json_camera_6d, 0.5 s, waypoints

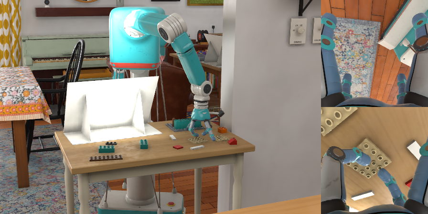R 173 126 1937, -1 97 22, -86 11 -51, 20, tips 0 -17 111, 95 0 110, 0 17 111, -96 0 109. L -208 215 2841, 7 98 19, 95 0 -32, 126, tips 0 73 123, 73 0 123, 0 -73 123, -73 0 123. Base. Camera 1339, 0 -97 -23
{"right": {"position": [0.173, 0.126, 1.937], "rotation": [0.518, 0.193, -0.834, -0.856, 0.111, -0.505], "gripper": 0.020, "thumb": [0.000, -0.017, 0.111], "index": [0.095, 0.000, 0.110], "middle": [0.000, 0.017, 0.111], "ring": [-0.096, 0.000, 0.109]}, "left": {"position": [-0.208, 0.215, 2.841], "rotation": [0.316, -0.205, 0.927, 0.946, -0.003, -0.323], "gripper": 0.126, "thumb": [0.000, 0.073, 0.123], "index": [0.073, 0.000, 0.123], "middle": [0.000, -0.073, 0.123], "ring": [-0.073, 0.000, 0.123]}, "base": [0.000, 0.000, 0.000]}

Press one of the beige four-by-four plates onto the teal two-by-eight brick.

{"right": {"position": [0.173, 0.149, 1.945], "rotation": [0.519, 0.195, -0.832, -0.854, 0.112, -0.507], "gripper": 0.020, "thumb": [0.000, -0.017, 0.111], "index": [0.097, 0.000, 0.108], "middle": [0.000, 0.017, 0.111], "ring": [-0.096, 0.000, 0.109]}, "left": {"position": [-0.208, 0.214, 2.841], "rotation": [0.317, -0.204, 0.926, 0.946, 0.000, -0.324], "gripper": 0.126, "thumb": [0.000, 0.073, 0.123], "index": [0.073, 0.000, 0.123], "middle": [0.000, -0.073, 0.123], "ring": [-0.073, 0.000, 0.123]}, "base": [0.001, 0.000, 0.000]}
